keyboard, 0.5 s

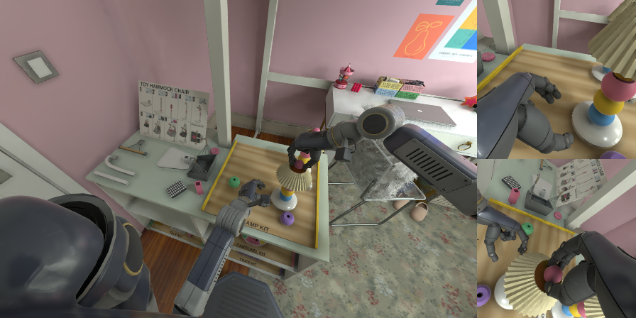R 202 421 352, 0 100 -1, -78 0 62, 22, tips 14 28 124, 24 64 126, 6 65 125, -10 40 62, -21 39 57. L 106 592 331, 64 74 20, 20 8 -98, 58, tips 15 -10 124, 23 -83 126, 6 -83 125, -10 -40 66, -21 -39 59. Base. Camera 679, 1 75 66, 100 -1 0

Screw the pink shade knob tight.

R> w1 e44 x16 thumb 2 4 0 index 0 -1 0 ring 0 0 -3 little 0 0 -2
